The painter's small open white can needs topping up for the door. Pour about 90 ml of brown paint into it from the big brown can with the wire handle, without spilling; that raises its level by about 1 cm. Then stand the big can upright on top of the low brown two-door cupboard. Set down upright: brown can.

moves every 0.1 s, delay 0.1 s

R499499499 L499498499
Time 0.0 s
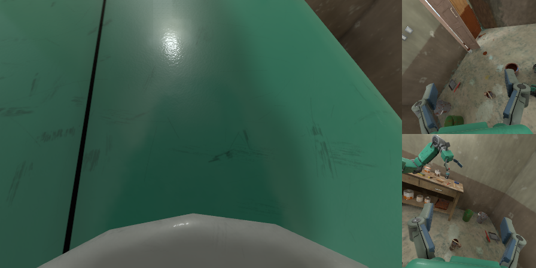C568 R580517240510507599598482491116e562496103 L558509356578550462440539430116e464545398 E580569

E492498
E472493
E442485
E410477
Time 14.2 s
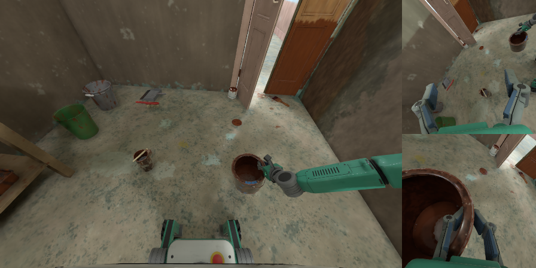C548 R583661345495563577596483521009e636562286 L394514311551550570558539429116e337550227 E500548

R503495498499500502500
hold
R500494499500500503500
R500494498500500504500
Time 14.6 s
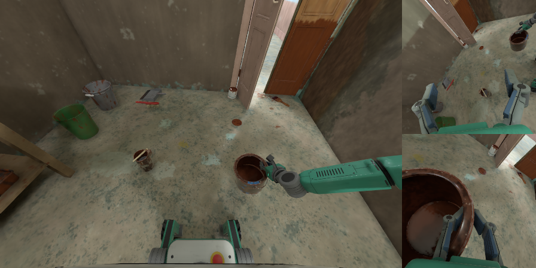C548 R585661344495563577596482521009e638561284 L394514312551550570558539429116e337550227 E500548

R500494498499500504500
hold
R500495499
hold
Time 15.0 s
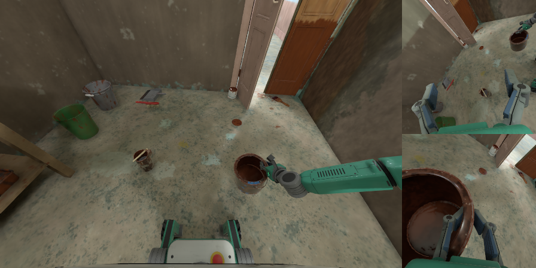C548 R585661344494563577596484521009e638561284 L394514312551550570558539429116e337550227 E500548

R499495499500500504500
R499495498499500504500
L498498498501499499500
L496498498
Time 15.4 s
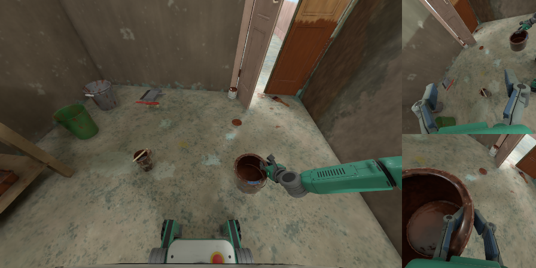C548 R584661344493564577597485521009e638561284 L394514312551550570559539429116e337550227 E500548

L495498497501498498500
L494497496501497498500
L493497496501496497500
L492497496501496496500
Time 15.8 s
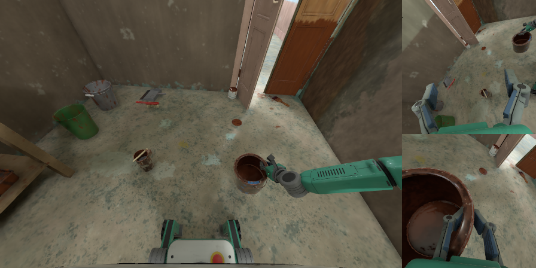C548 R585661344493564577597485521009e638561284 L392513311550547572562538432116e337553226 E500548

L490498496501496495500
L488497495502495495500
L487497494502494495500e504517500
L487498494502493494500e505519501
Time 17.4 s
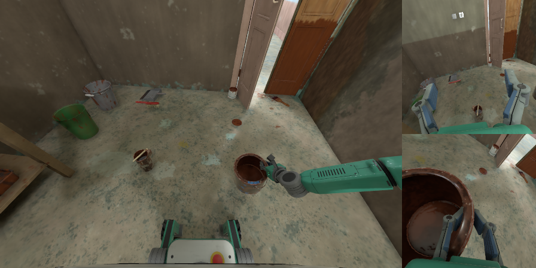C548 R585661344493564577597485521009e638561284 L364517302529512595596494471116e354591230 E500548

L482514494502491480500e527528518
L484515495503492479500e530527520
L485517496503492478500e533526522
L487518498502493477500e535523524
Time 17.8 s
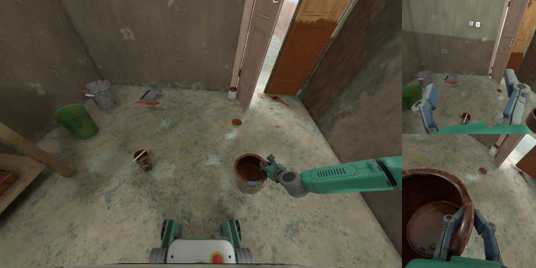C548 R585661344493564577597485521009e638560284 L357524300519501598592465483116e366603237 E500548

L490520500502494476500e538521527
L492522502502494474500e541519529
L494524503502495473500e543517530
L497525505502496472500e545513531
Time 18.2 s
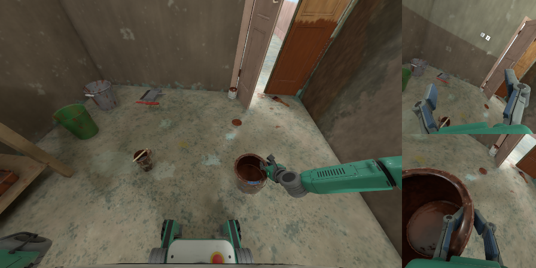C548 R585661344493564577597485521009e638561284 L353534301508493599573433489116e383613249 E500548

L501526508502497471500e548509533
L505526511502498471500e550505534
L508527514502501470500e551500534
L511529519502504468500e553494534
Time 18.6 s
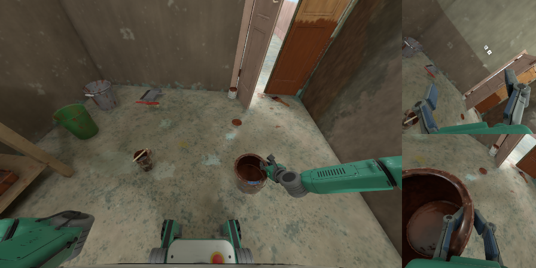C548 R584661344493564577597485521009e638560284 L354546306500487599538408488116e403617263 E500548

L515532526503508467500e555488535
L518537535506515466500e554482536
L518536539510520471500e544479532
L515531537514520478500e530480526
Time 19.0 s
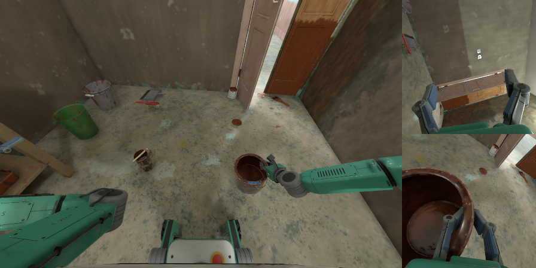C548 R584661344493564577597485521009e638561284 L361561319510478597486403479116e427612278 E500548

L513525532518518483500e520482520
L513520529520516485500e515484517
L515517527521514486500e514484516
L518515526523512485500e514483515
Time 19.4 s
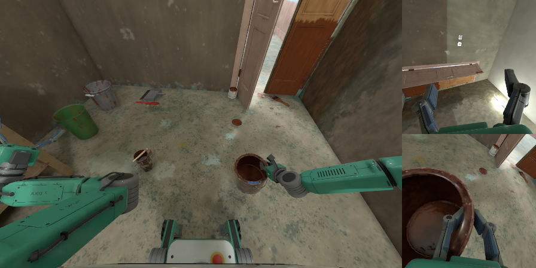C548 R584661344493564577597485521009e638561284 L367572333525448582455419462116e437604288 E500548

L520514524524510484500e515482515
L521512523525507482500e514481515
L521511522526504480500e514479515
L519511520526499477500e514475517
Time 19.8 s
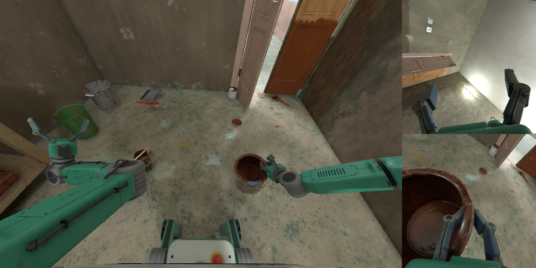C548 R584661344493564577597485521009e638561283 L377579344516416552432452444116e444596294 E500548

L514513516524492473500e513470520
L508514511520486472500e509467521
L505514506514483473500e507467519
L505513504508482474500e506468517
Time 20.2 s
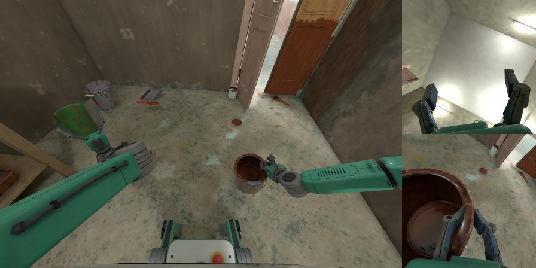C548 R584661344493564577597485521009e638560283 L382585351475405520433502426116e449583302 E500548

L509512505505483475500e505468515
L515511507505484474500e505468513
L521509509504486474500e504468512
L524507511503488473500e504467510
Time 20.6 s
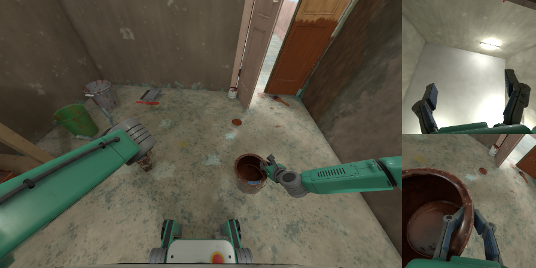C548 R584661344493564577597485521009e638560283 L388591354437422502460530413116e452569309 E500548

L523509510501490472500e503467508
L518516506499494472500e500471507
L508528500497498471500e495476507
L497546490496502469500e488479507
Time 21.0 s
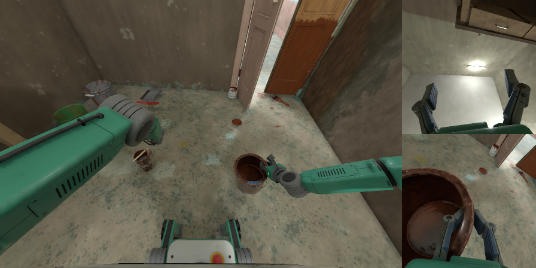C548 R584661344493564577597485521009e638560283 L397598357411454493487541410116e453554313 E500548

L491567475497506466500e481485508
L494582459498506463500e478490507
L505585446499504461500e476491506
L521580437500501460500e474494506
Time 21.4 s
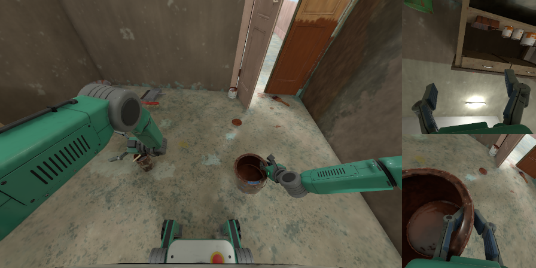C548 R584661344493564577597485521009e638561283 L395629345400504501501539408116e446547316 E500548

L538570432500497458500e475492505
L552558431499493456500e473490504
L563543435497492455500e466487504
L565528446494494455500e462488503
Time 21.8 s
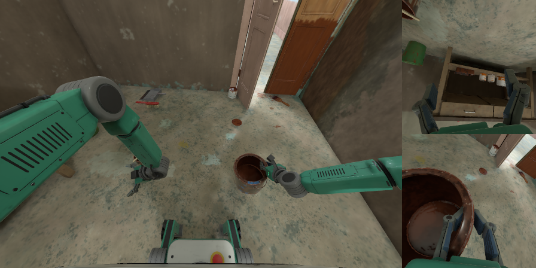C548 R584662344493563577597485521009e637561283 L414659316421562496528529409116e436544318 E500548

L560514462493498456500e458485501
L551501480494503458500e454482499
L540494494496509460500
L527490504501513464500
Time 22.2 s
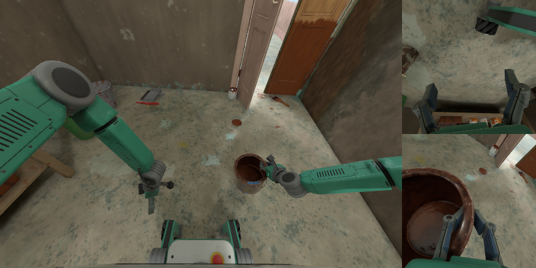C548 R584662344493563577597485521009e637561284 L439664302473596488536499407116e420537319 E500548

L513489509505512472500
L502494509507507481500
L495499508508502489500e467507490
L492502506508497494500e474509492
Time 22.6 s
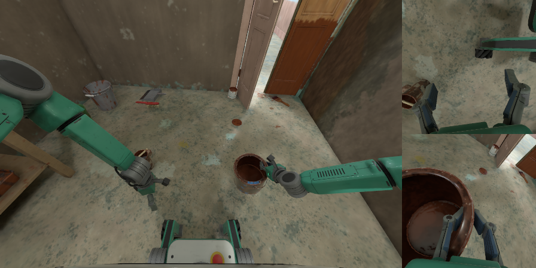C548 R584661344493564577597485521009e638561284 L445660305508600497521495402116e399533315 E500548

L491504506508493496500e478513491
L490506507509490497500e482514492
L491506508510488498500e483515492
L492505509510486498500e487515493
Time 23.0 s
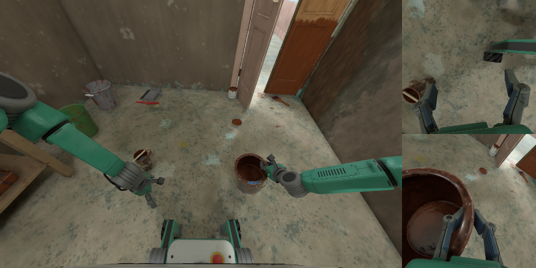C548 R584661344493564577597485521009e638560283 L442662308513599510532506405116e389538311 E500548

L494504509510486497500e488515493
L495502509510486496500e487514492
L496500509510486494500e488513492
L497499510510486493500e489513492
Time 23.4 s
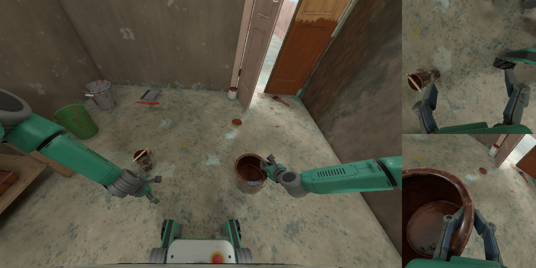C548 R584661344493564577597485521009e638561283 L440664313514595527552516416116e383544308 E500548

L497498509510487493500e489512492
L498496509510488493500e491510493
L498495509510488492500e491509493
L499494508509489491500e491510492
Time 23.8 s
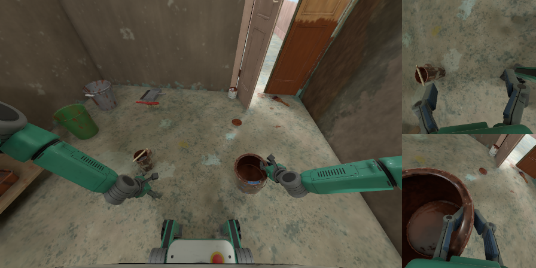C548 R584661344493564577597485521009e638561283 L439664317517588543569521431116e378549304 E500548

L499493507508489491500e491510492
L500493506508490491500e492509493
L500493506508491491500e492508493
L500492505507492491500e493507493
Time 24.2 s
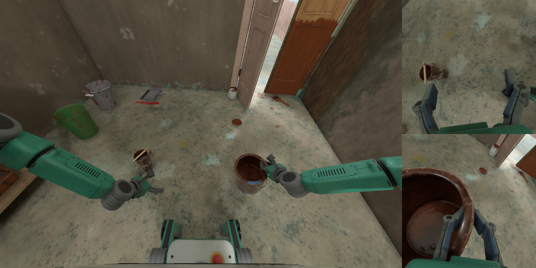C548 R584661344493564577597485521009e638560283 L439661321520580556582518445116e374553301 E500548

L499492504506493491500e493506493
L499492504506493491500e495505495
L500492503505494492500e496504496
L500492502505495492500e496505495
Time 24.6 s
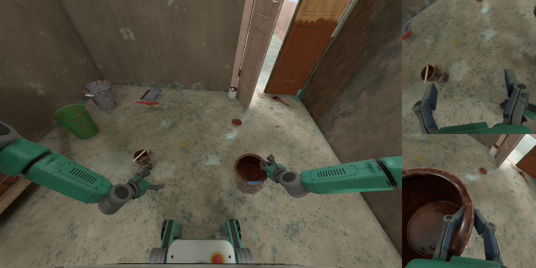C548 R584661344493564577597485521009e638561283 L439658323524572565589511456116e372555298 E500548

L500493502505495493500e496504496
L499494502504496494500e497503497
L499494501503497495500e497504496
L499495500503497495500e498504497
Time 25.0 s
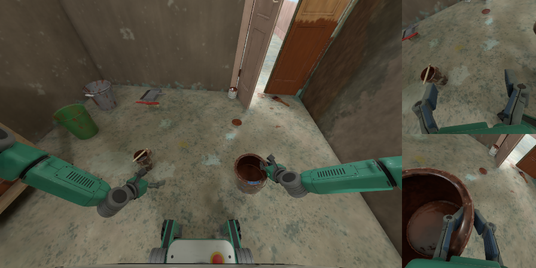C548 R584661344493564577597485521009e638561283 L439656324526565571593504463116e370557296 E500548

L500495501502498496500
L500496501501499497500
L500497500501499498500
L499498499
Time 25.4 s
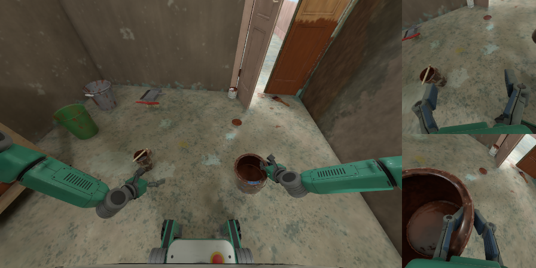C548 R584661344493564577597485521009e638560283 L439654324527562573594500465116e369558295 E500548

hold
hold
hold
hold
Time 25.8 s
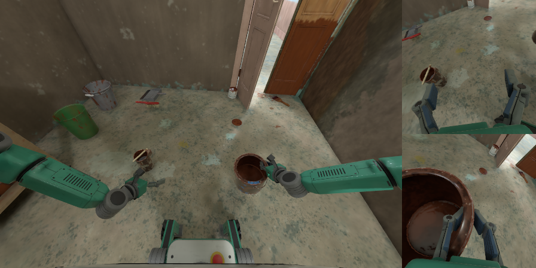C548 R584661344493564577597485521009e638561283 L439654324527562574594500466116e368558295 E500548

hold
L499497499
hold
hold
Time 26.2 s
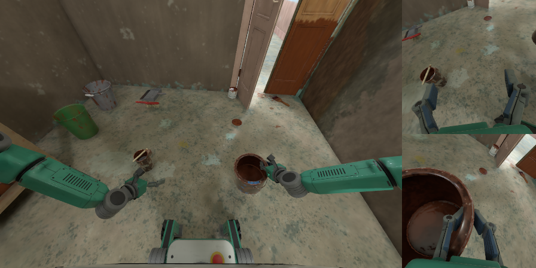C548 R584661344493564577597485521009e638561283 L439654324527562574594500466116e368558295 E500548

hold
B501500499
B504501494
B510503486
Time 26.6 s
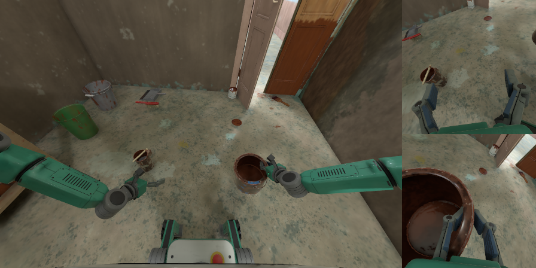C548 R584661344493564577597485521009e638561284 L439654324527562574594500466116e368558294 E500548

B516506478
B521508470
B527509462
B532510454
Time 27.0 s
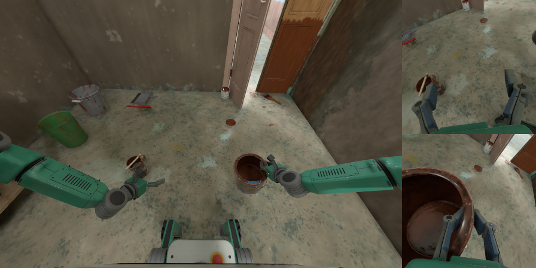C548 R584661344493563577597485521009e638561284 L439654324527562574594500466116e368558292 E500548

B537511448
B542512442
B546513436
B549514430
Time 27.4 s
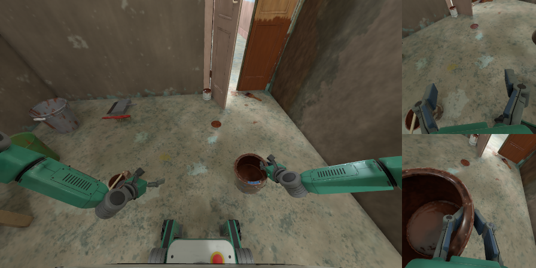C548 R584661344493564577597485521009e638561284 L439654324527562574594500466116e367558289 E500548

B552515426
B555515423
B556516421
B557516419
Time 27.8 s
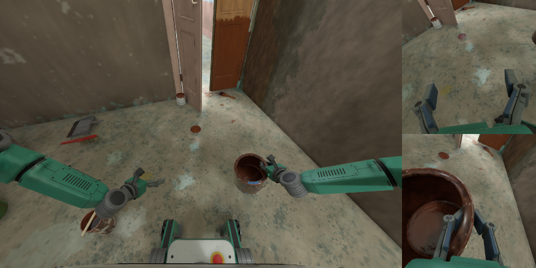C548 R585661344493564577597485521009e638561284 L439654324527562574594500466116e368558288 E500548

B559516417
B559516417
B558516418
B557516420
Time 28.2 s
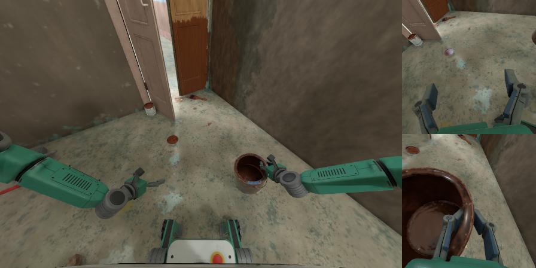C548 R585661344494563577597485521009e638560284 L439654324527562574594500466116e368558287 E500548

B555515423
B553515426
B550514430
B546514434
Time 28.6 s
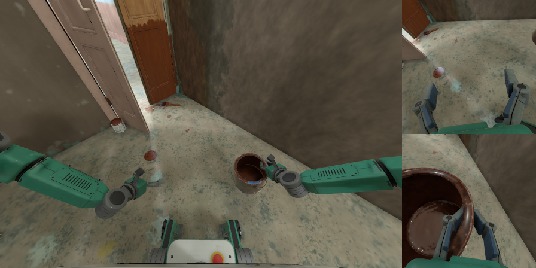C548 R585661344493563577597485521009e638561285 L439654324527562574594500466116e368558288 E500548

B542513440
R500494498 L500498499501500500500 B538511446
B533510453
B528509461
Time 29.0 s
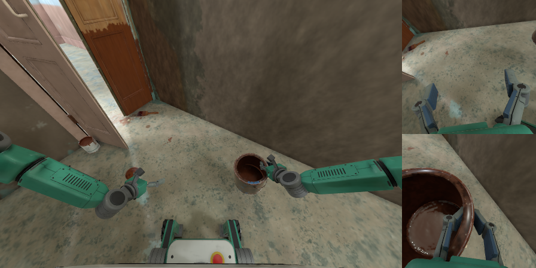C548 R585661344493564577597485521009e638560284 L439654324527562574594500465116e368558290 E500548

B522507468
B517505476
B511504484
B505502492
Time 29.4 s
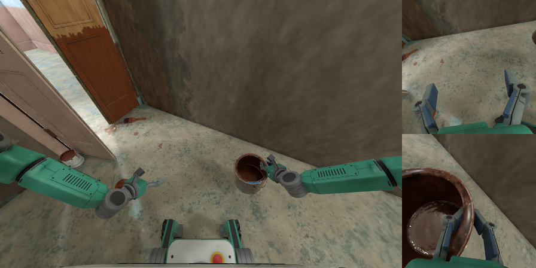C548 R585661344493564577597485521009e638560284 L439654324527562574594500466116e368558293 E500548

B501502495
B498506489
B497513479
B496519470
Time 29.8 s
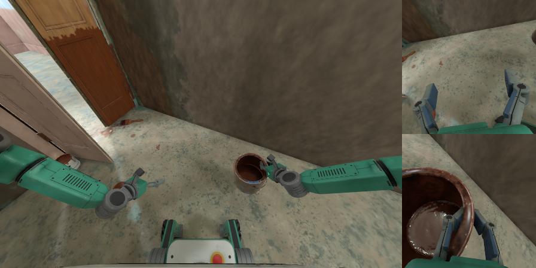C548 R584661344493563577597485521009e637560285 L439654324527562574594500466116e367558294 E500548

B495525460
B494530451
B494535443
B493538437
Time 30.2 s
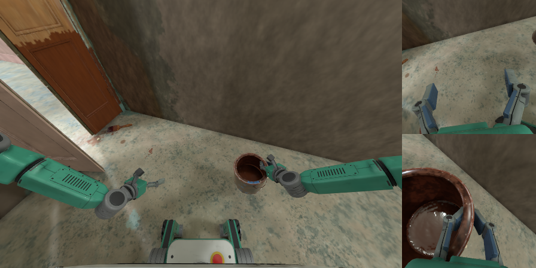C548 R584661344493563577597485521009e638560287 L438654324527562574594500466116e367558292 E500548

B493541431
B493544426
B493547422
B492548421
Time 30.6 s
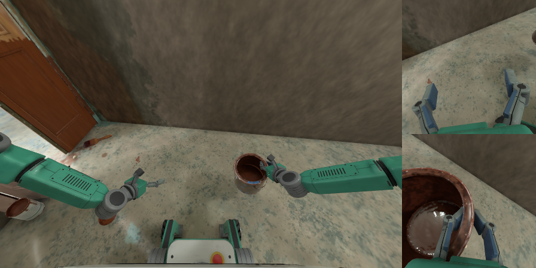C548 R584661344493563577597485521009e638560288 L438654324527562574594500466116e368558291 E500548

B492548420
B493547420
B493547422
B493545426
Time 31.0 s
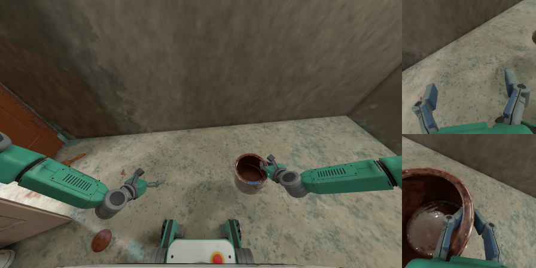C548 R584661344493564577597485521009e639560288 L439654324527562574594500465116e368558291 E500548

B493542431
B494538436
B494534443
B494529451
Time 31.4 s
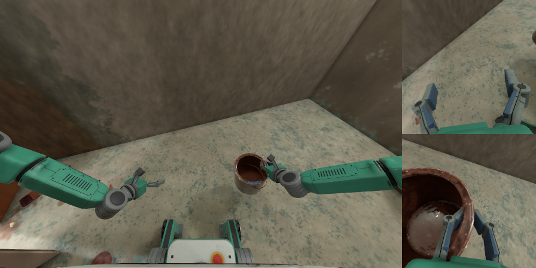C548 R585661344493564577597485521009e639560287 L439654324527562574594500465116e369558292 E500548

B495524459
B497519469
B498513479
B499507488
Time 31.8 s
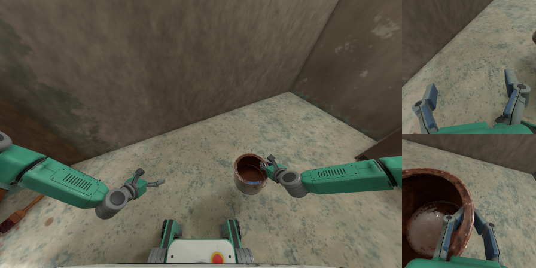C548 R585661344493564577597485521009e639560285 L439654324527562574594500466116e369558294 E500548

B497503495
B490502494
B479505488
B469509481
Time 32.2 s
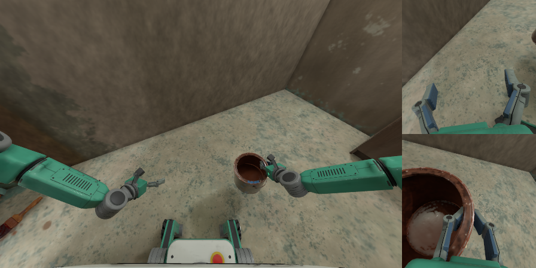C548 R584661344494563577597485520009e638560285 L439654324527562574594500465116e368558295 E500548

B459512476
B451514471
B445516466
B441517463
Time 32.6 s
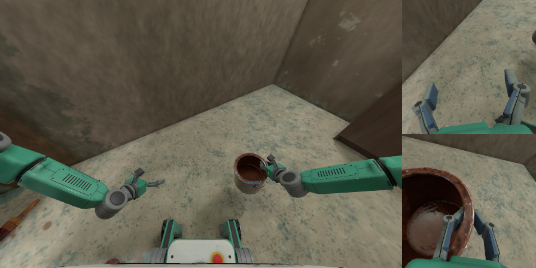C548 R584661344493563577597485521009e638560288 L439654324527562574594500466116e368558296 E500548

B437518461
B436518460
B438518461
B441517463
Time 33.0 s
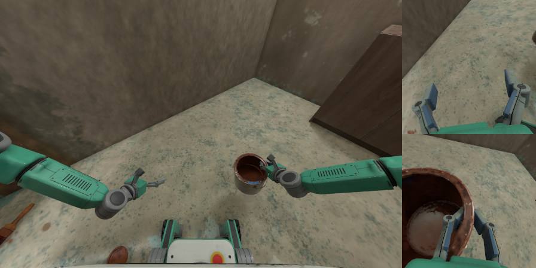C548 R584661344493564577597485521009e638560289 L439654324527562574594500466116e368558296 E500548

B445516466
B452514470
B460511475
B470508481
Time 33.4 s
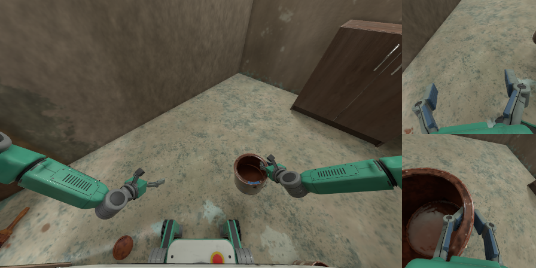C548 R584661344493564577597485521009e638560287 L439654325527562574594500466116e368558296 E500548

B480505488
B491502494
hold
hold
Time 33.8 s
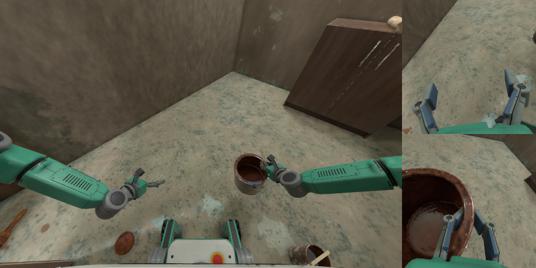C548 R585661344493564577597485521009e638560284 L439654325527562574594500466116e369558295 E500548

hold
hold
hold
hold
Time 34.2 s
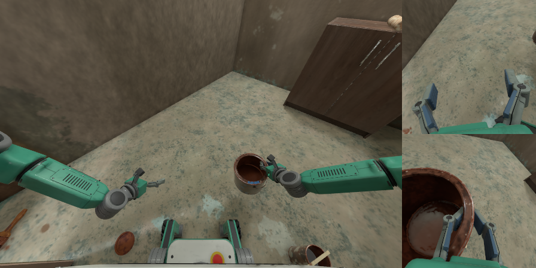C548 R584661344493564577597485521009e638560283 L439654324527562574594500466116e368558295 E500548

L494501495500497500500
L488504490500493500500
L480509484499488499500
L474512480499485499500
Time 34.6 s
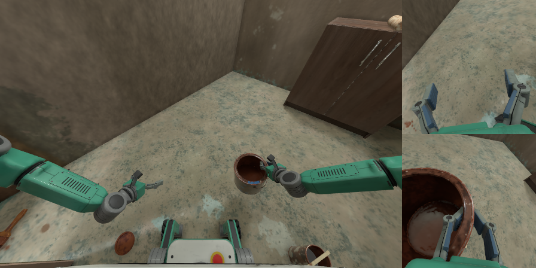C548 R584661344493564577597485521009e638560283 L436655322522562575596500472116e367560293 E500548

L470513476499483500500
L469513475499482500500
L469514475499481500500
L469514475499481500500
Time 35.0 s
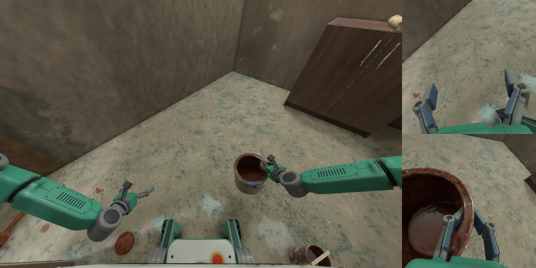C548 R584661344493564577597485521009e638560284 L423662312502564577600499498116e364567287 E500548

L469514475499481500500
L469514475499482500500
L469514473499482500500
L471514472499481500500
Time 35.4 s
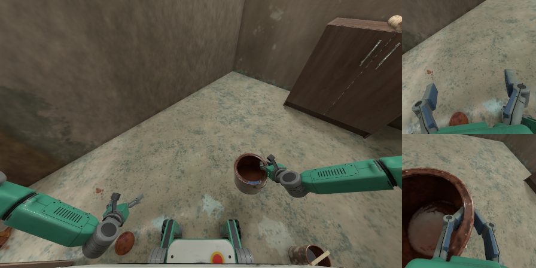C548 R584661344493564577597485521009e638560284 L409668301481565573597499526116e362574280 E500548

L472514471499481500500
L473513469499482499500
L475513466499482499500
L477513464499481500500
